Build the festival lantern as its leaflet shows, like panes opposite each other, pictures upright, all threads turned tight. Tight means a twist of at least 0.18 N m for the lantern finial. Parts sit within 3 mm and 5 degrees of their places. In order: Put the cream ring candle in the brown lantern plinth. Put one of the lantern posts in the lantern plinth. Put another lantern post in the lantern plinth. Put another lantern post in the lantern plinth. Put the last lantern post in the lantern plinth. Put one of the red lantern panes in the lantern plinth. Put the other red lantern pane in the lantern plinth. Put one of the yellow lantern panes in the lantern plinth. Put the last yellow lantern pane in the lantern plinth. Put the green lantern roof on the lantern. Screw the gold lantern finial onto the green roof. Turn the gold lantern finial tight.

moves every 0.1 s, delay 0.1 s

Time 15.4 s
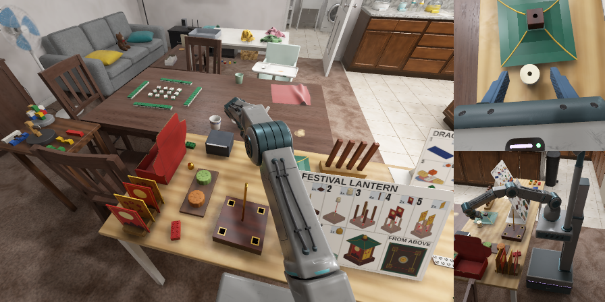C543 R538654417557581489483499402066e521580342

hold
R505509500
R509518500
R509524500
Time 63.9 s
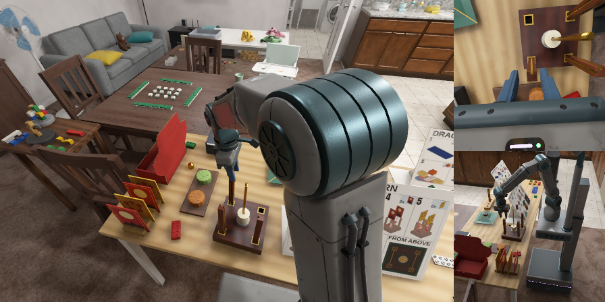C543 R508626360517598497476501403034e521528288

R558486527500486501500
R560489527500484501500
R561492526501483501500
R562495525501481501500
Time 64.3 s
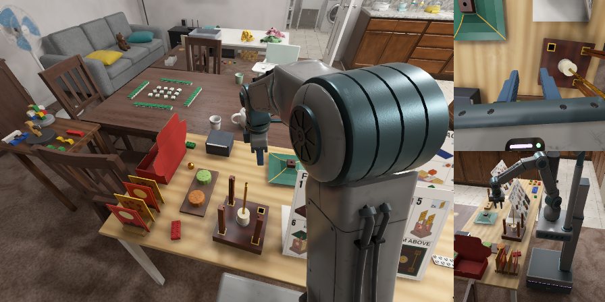C543 R532621371516599500497500400034e529528291

R562499524500479500500
R563501523500477500500
R563503521500476501500
R563504520501475502500
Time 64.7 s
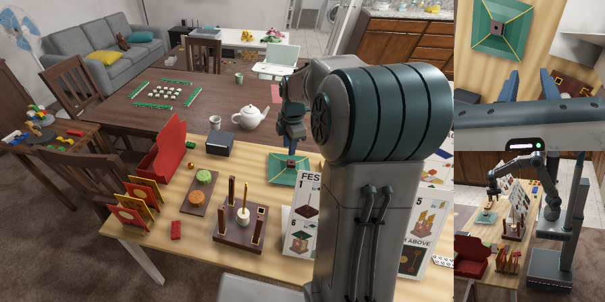C543 R558620380515599505527500404034e537530298

R563505519500475501500
R563505520500475501500
R562505520500475501500
R563505519500475501500
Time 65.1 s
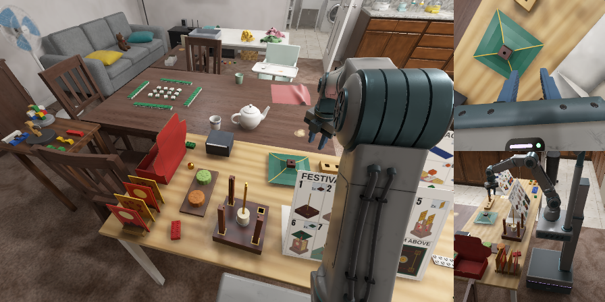C543 R584622388510599508559500419034e550536308

R563504518500475501500
R563503519501474500500
R563503518501473500500
R562502517500472500500
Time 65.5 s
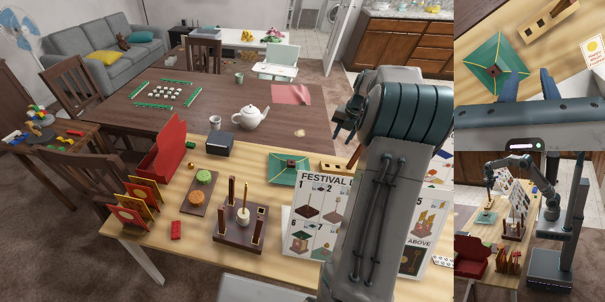C543 R610623396506599510584500446034e567547317

R559500515500473500500
R548499511500477500500
R534499507500483500500
R518499504500490500500
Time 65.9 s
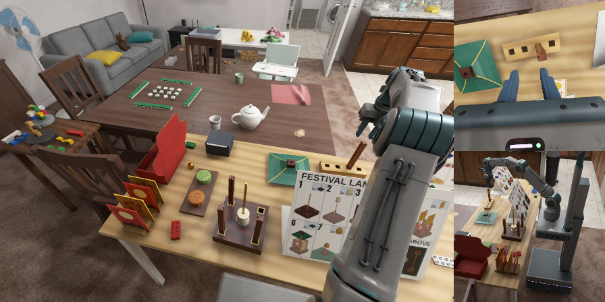C543 R632624402502599510598501479034e583563323

hold
hold
hold
hold
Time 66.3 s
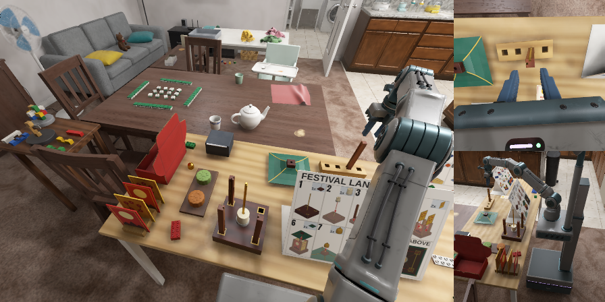C543 R635623402501599510599500485034e585566324

hold
R501512503
R502524505
R502533506
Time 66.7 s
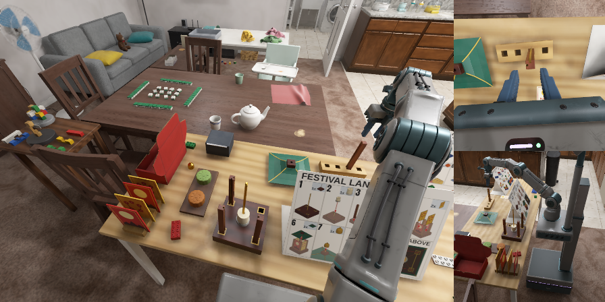C543 R635628403501599510599500485034e586568325

R501531504500500499500
R500526501
R500519500
R501510500
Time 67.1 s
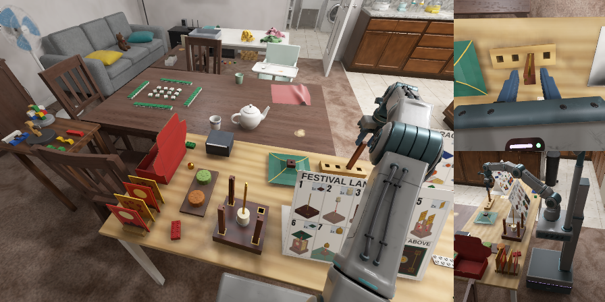C543 R636639404502599510599500485034e586570326

hold
hold
hold
R500499500500500500466
hold
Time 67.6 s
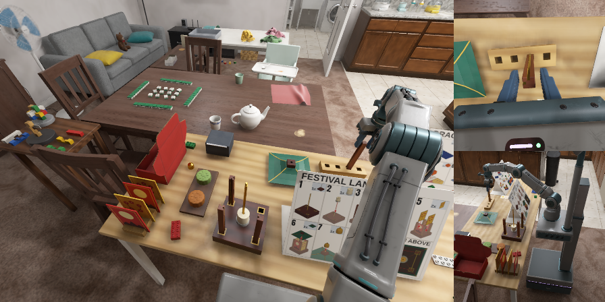C543 R636640404502599510599500485029e586570326

hold
hold
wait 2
R500487500
R498474499
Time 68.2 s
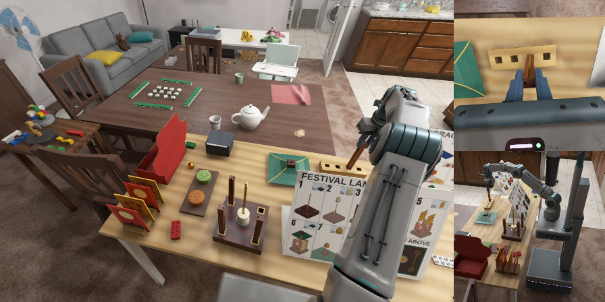C543 R636639404502599510599500485017e586570326

R489467496
R477469493500499500500
R459477489500496500500
R444486485499492500500
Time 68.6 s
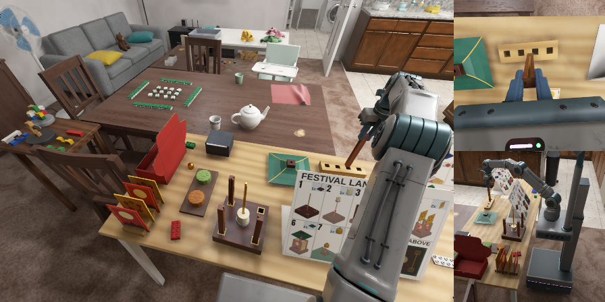C543 R627627402502599511599500487017e579559322

R437491483499488500500
R437492483500484500500
R437493483500479500500
R436493483500476500500
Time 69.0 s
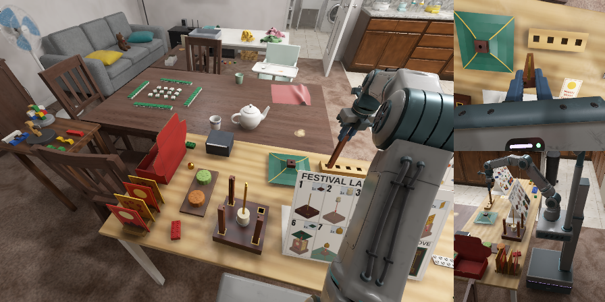C543 R601623395500599511600499509017e566542311

R436493484499473501500
R437493483499472501500
R437493483500471500500
R436493483500471500500
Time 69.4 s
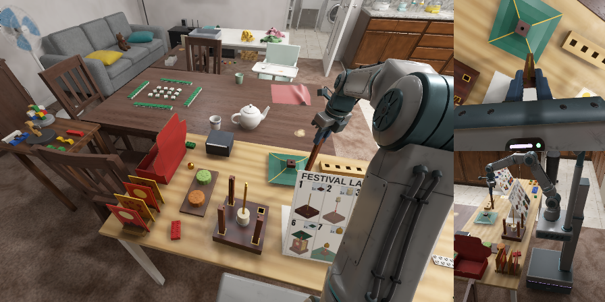C543 R574621388496599509588499547017e557534302

R438493480500472500500
R440494477500472501500
R444495469500473501500
R448496462500474500500
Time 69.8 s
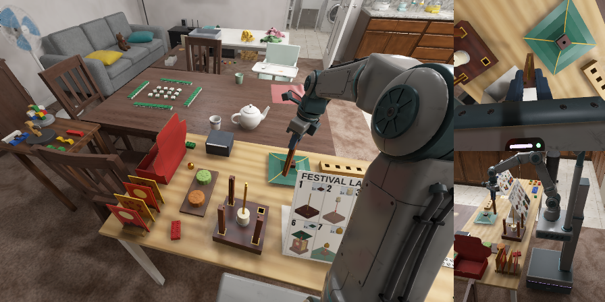C543 R549619378492599507562499578017e550528293

R454498454500476500500
R461500449499479500500
R470504447499482500500
R478509451499485500500
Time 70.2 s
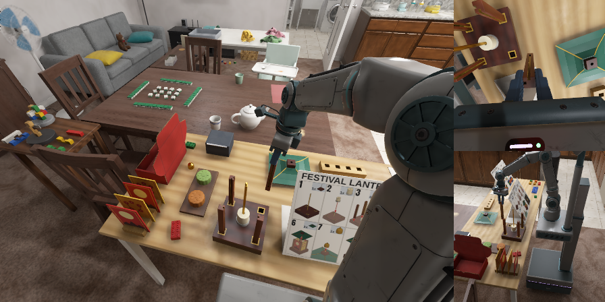C543 R533619358491600504535499594017e544523277

R487517468500491501500
R495521487
R499516498
hold
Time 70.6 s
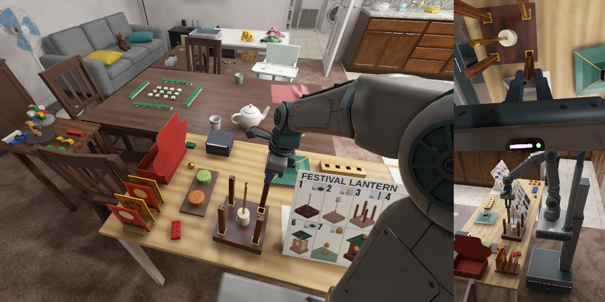C543 R529626349490599503527500596017e542522273

hold
hold
R501504500
R501508500
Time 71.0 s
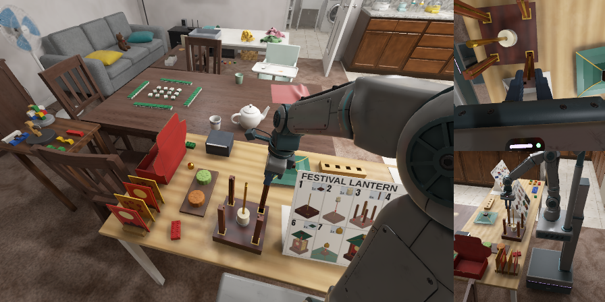C543 R529627349490599503528500596017e542522273

R500510499
R500510499
R500509499
R500508500
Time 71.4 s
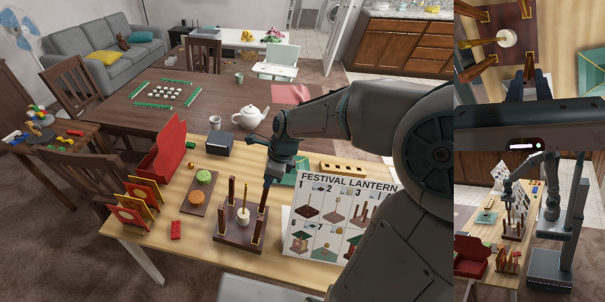C543 R529631349490599503528500596017e543522276

R500508500
R501509500
R501510500
R500511501
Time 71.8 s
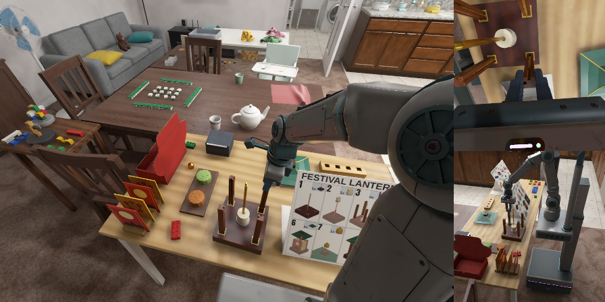C543 R529635349490599503528500596017e544523278

R500512500
R500511500
R501507500
hold
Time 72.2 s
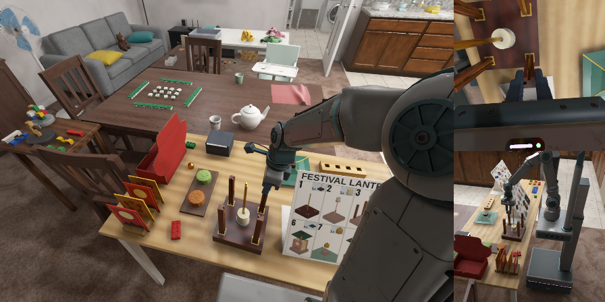C543 R529638349490599503527500596017e544524281

hold
hold
R500504500500500499517
hold
hold
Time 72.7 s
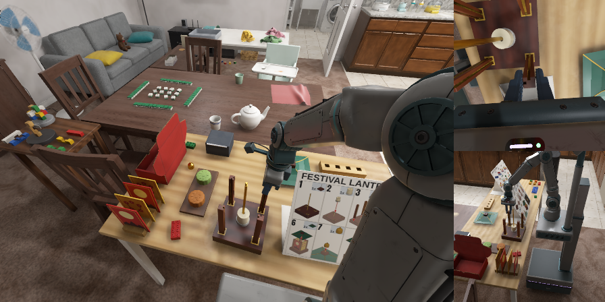C543 R529639349490599503527500596034e544524281

hold
hold
hold
hold
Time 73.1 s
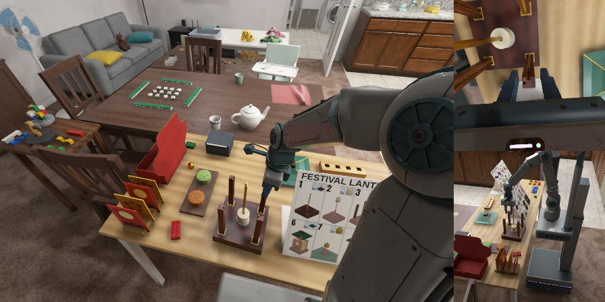C543 R529639349491600503528500596034e544524281

hold
hold
R500487500
R499474501500500500497
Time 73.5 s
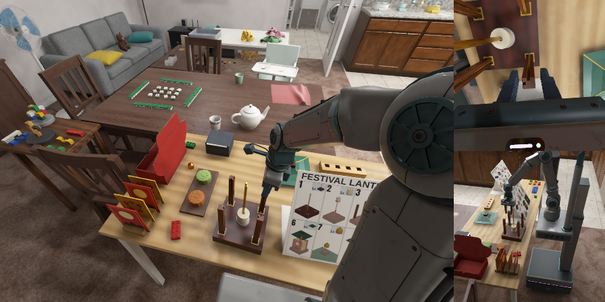C543 R529639349491600503528500596034e544523280

R491465504
R479465510499499499494
R462472515499499498500
R448481515499499498500
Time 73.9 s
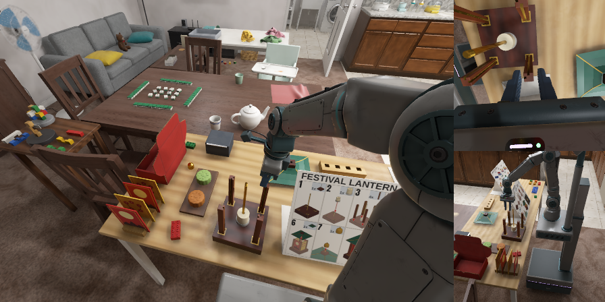C543 R523625352492600503527500596026e541523277

R439489509
R436493502
R435497495
R436500490
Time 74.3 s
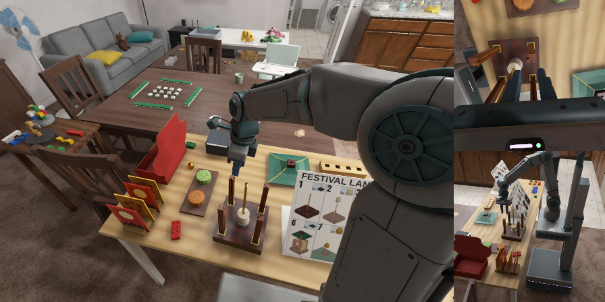C543 R498620355493600502526500596026e537525284

R437503487
R437503485
R438504484500500500500
R439505482499499499500
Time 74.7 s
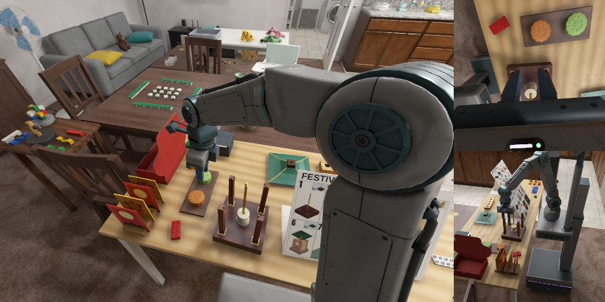C543 R472621350493600502526500596026e529528291

R439506481
R439506480499499498500
R440506479499499498500
R441506479499498498500
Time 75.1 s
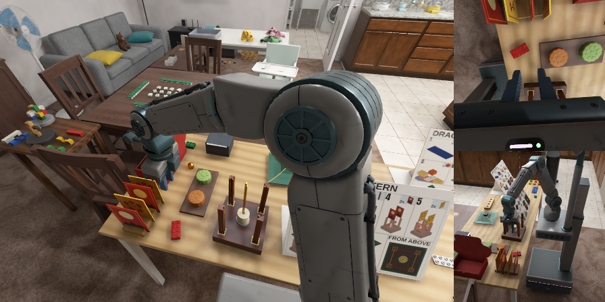C543 R446624342496600501525500597026e516534298

R444506480500498498500
R449506481500499498500
R460505485500499499500
R472503490499499499500
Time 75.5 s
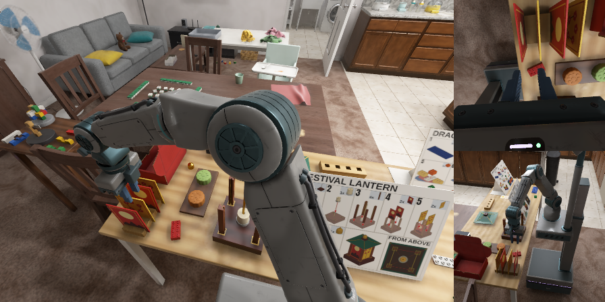C543 R424626334499600500523500597026e501542302

R486501495
R495501498500500500500
hold
hold
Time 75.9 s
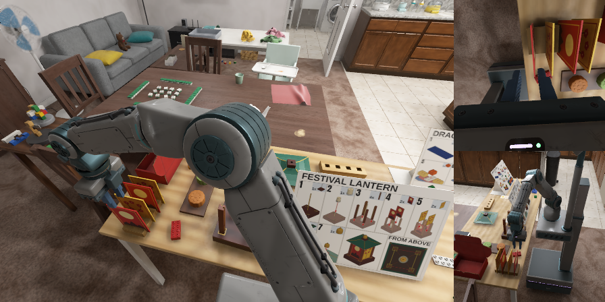C543 R418627332500600500522500597026e497545302

R496512504
R493524507
R492532508
R493531506
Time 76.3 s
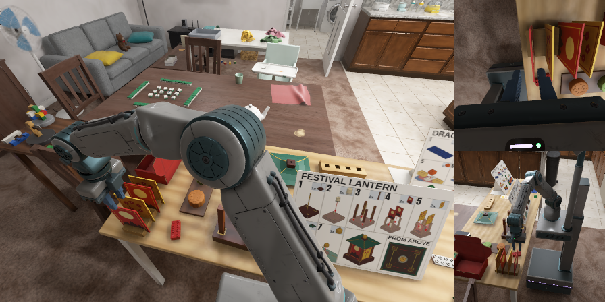C543 R416633334500600500522500597026e494549305

R497527503
R499521501
R500511500
hold
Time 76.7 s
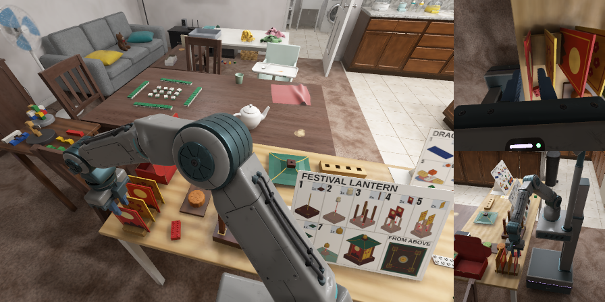C543 R415644335500600500522500598026e491552307

hold
hold
R501500500500499500474
hold
hold
